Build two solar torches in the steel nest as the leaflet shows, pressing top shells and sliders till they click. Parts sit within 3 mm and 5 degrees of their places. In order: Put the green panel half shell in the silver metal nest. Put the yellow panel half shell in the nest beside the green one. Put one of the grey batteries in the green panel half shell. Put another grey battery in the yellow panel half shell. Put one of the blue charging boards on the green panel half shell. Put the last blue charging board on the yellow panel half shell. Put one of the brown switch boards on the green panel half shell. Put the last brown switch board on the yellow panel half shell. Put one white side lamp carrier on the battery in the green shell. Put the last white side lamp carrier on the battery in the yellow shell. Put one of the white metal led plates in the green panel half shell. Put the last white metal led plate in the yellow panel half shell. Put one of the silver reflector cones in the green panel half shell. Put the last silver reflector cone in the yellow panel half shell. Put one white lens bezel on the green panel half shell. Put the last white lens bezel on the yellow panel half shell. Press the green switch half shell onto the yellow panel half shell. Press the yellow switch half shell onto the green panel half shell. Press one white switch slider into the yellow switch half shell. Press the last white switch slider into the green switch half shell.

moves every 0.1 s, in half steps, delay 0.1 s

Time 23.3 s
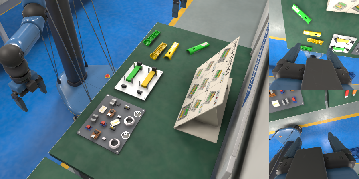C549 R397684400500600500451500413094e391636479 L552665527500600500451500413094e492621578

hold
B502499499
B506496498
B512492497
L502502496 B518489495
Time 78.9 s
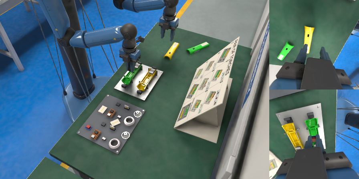C549 R490717476500600499413501549015e413675491 L541711533500600500412500548046e476674574

hold
hold
R507510512491498505500
R514518527484498510500
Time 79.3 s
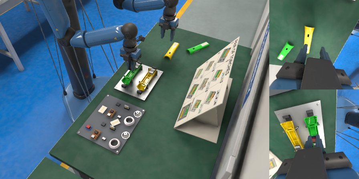C549 R491718478499600497412500548015e414675492 L541711533500600500412500548046e476674574

R515520525482500509500
R510518516486500506500
R505516509
R500514504499500502500
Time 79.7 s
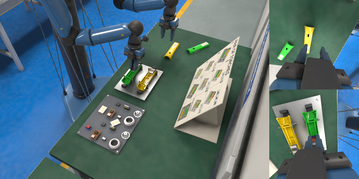C549 R493722482493599487412500548015e418674493 L541711533500600500412500548046e476674574

R499508502
R503504504504500497500
R502504501515500492500
R498504499524500487500
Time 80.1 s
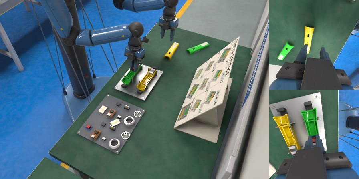C549 R494724483495599490412500548015e418674493 L541711533500600500412500548046e476674574

R498502499516500490500
R498500499506500496500
R500500500
hold
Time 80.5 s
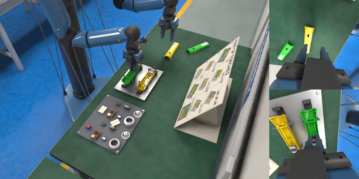C549 R493724483500600500412500548015e414675492 L541711533500600500412500548046e476674574

hold
hold
R498500499500500500513
hold
hold
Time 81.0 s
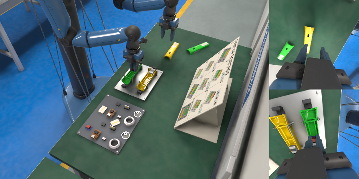C549 R493724483500600500412500548015e415675492 L541711533500600500412500548046e476674574

hold
hold
hold
R499486497
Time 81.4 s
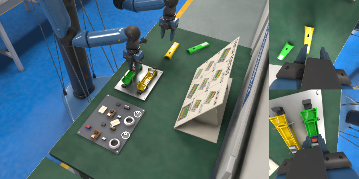C549 R493724483500600500412500548028e414675492 L541711533500600500412500548046e476674574

R496462494
R485454475
R467466448
R456482427500502500500
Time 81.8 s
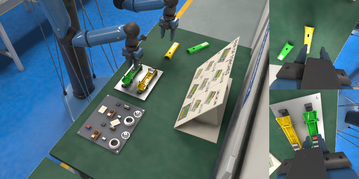C549 R491717478500600500412500548028e413675491 L541711533500600500412500548046e476674574

R449494417
R447502412
R447504412499502502500
R447502412
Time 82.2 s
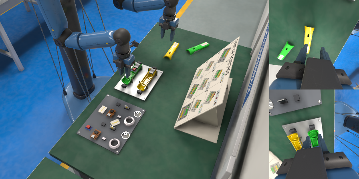C549 R480716460500600501413500549028e408675491 L541711533500600500412500548046e476674574

R447502412498502499500
R447504412498502499500
R447504412497502501500
R447502412
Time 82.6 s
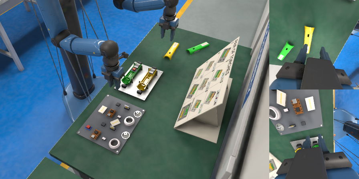C549 R469716443501600501413500550028e407675490 L541711533500600500412500548046e476674574

R447502412499502502500
R447502412
R447502412497502501500
R446502411497502501500
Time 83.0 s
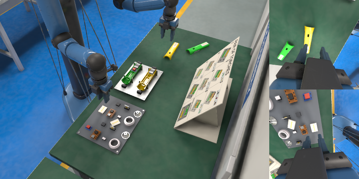C549 R456717422500600501414500551028e409675483 L541711533500600500412500548046e476674574

R446502411499502502500
R449508413500502500500
R453516419
R465526439497502501500
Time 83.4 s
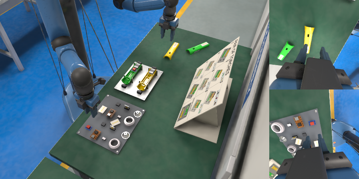C549 R446718405501600501415500552028e411673475 L541711533500600500412500548046e476674574

R483536467
R494532490
R498516499
R500502500500500500500
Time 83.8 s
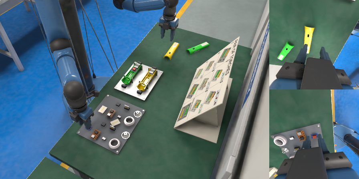C549 R440725396500600500415500553028e411672471 L541711533500600500412500548046e476674574

hold
R500500500
R503510504500498500500
R507524508500492500500
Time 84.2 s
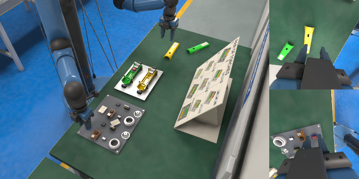C549 R440725396500600500415500553028e411672470 L541711533500600500412500548046e476674574

R508530511500490500500
R505528507
R501520503
hold
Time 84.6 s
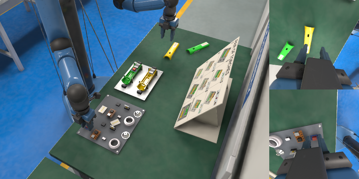C549 R442731398500600500413500549028e411672472 L541711533500600500412500548046e476674574

hold
hold
R500500500500500500483
hold
hold
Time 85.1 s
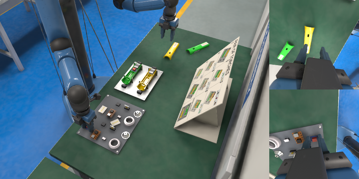C549 R442732398500600500413500549028e411673472 L541711533500600500412500548046e476674574

hold
hold
hold
R500486500500500500495
R500462500500500500504
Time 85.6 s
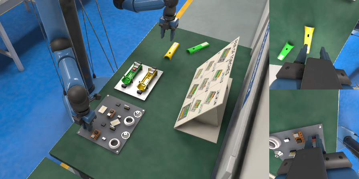C549 R442732398500600500413500549015e411672472 L541711533500600500412500548046e476674574

R501442503
R503434504
R516442517
R539456539
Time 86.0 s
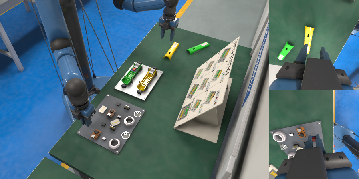C549 R442721398500600500413500549015e411672471 L541711533500600500412500548046e476674574

R558474559
R568490571
R572500575
R574504576
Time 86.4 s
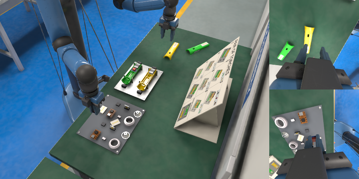C549 R454714410500600500413500549015e413673476 L541711533500600500412500548046e476674574

R575504575
R573504574
R572504575501498498500
R574504576
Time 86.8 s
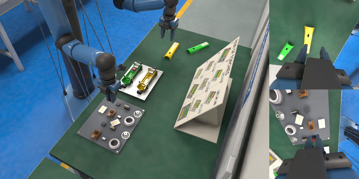C549 R470715426500600500413500549015e415674481 L541711533500600500412500548046e476674574

R575504575
R575502575
R575502575
R575504575
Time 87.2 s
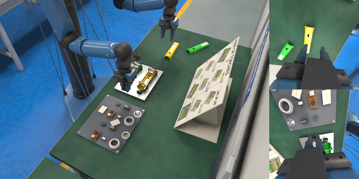C549 R487716443500600500412500548015e419673483 L541711533500600500412500548046e476674574

R573502574
R571502573
R563502562
R548502548500498500500
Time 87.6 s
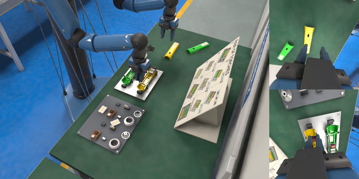C549 R503717460500600500412500548015e428671485 L541711533500600500412500548046e476674574

R530500530
hold
hold
R498500499
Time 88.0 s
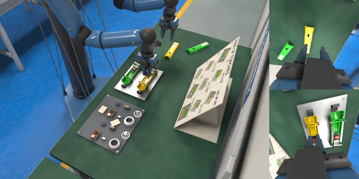C549 R510717467500600499412500547015e434670486 L541711533500600500412500548046e476674574

R500500500
R505504507495500502500
R511512519488502507500
R513518524484502510500
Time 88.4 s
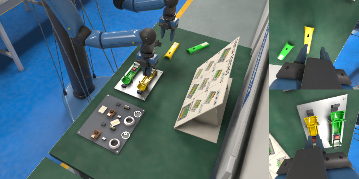C549 R511718468498600497412500548015e435669487 L541711533500600500412500548046e476674574

R512520521485500508500
R506518514488500505500
R502516505
R499512502
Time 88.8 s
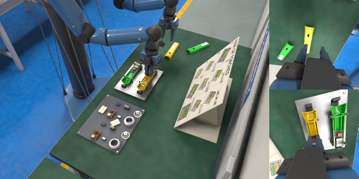C549 R513722472493599487412500548015e438668489 L541711533500600500412500548046e476674574

R501506503501500498500
R501502503509500495500
R500504500521500488500
R499504497522500486500
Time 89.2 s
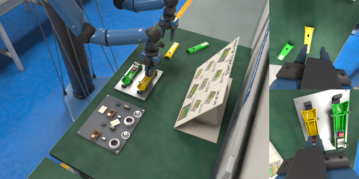C549 R513723472494599490412500548015e437668489 L541711533500600500412500548046e476674574

hold
R500500500503500499500
hold
hold
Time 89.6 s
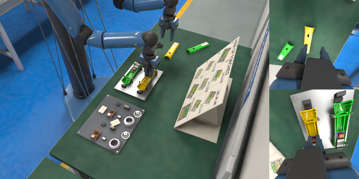C549 R513724472500600500412500548015e435669487 L541711533500600500412500548046e476674574

hold
R498500499500500500511
hold
hold
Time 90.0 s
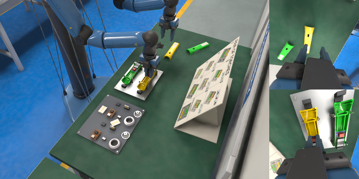C549 R513724472500600500412500548015e435669487 L541711533500600500412500548046e476674574

hold
hold
hold
R500494500
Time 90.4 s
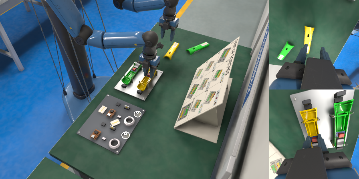C549 R513724472500600500412500548026e435669487 L541711533500600500412500548046e476674574

R495472496
R486452487
R467458462
R447476436
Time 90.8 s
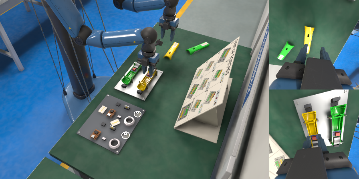C549 R510716468500600500412500548026e432670486 L541711533500600500412500548046e476674574

R434494421500498500500
R431502417
R430504417
R431504417
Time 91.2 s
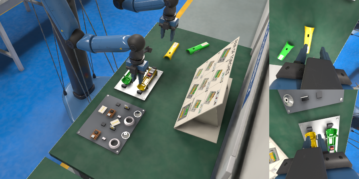C549 R496716452501600500412501547026e425672484 L541711533500600500412500548046e476674574

R431504417
R431502417
R431502417
R431504417
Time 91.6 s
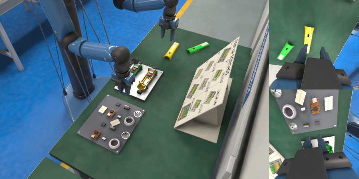C549 R479717431501600500412501547026e418673481 L541711533500600500412500548046e476674574

R433506418
R437512425
R457526448499498502500
R480534472
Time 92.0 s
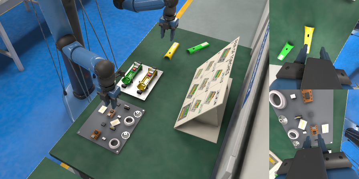C549 R466720416501600500412500547026e415673477 L541711533500600500412500548046e476674574

R494522490
R498506499
R500500500
R500500500
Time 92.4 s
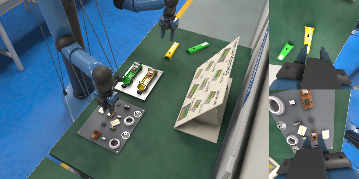C549 R465723415500600500412500547026e415673477 L541711533500600500412500548046e476674574

R502502501
R505516507500502500500
R507530512
R505532509
